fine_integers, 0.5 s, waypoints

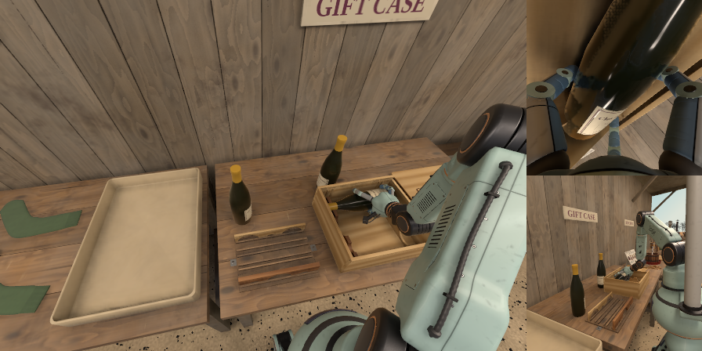R 451 -326 870, 79 -12 -60, 61 2 79, 110, tips 0 -62 148, 55 32 146, -55 32 146. Base. Camera 45 197 1563, 65 -12 -75, -18 -98 0
45070,-32617,86985,16667,16069,7002,11016,0,-6185,14796,5544,3161,14605,-5515,3161,14618,0,0,0

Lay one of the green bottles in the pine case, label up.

40344,-31238,92781,16783,16062,7076,12374,0,-8160,14332,5498,3157,14604,-5437,3128,14639,-7,-45,-1
